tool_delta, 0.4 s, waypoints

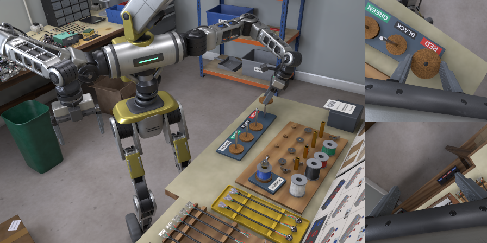R -347 577 805, 0 100 0, 92 0 40, 110. L 317 753 1248, -39 91 12, 29 0 96, 54. Base. Camera 868, -4 56 83, 100 7 0

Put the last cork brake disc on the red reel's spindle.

R500500500 L497499508500500500490 B500500500
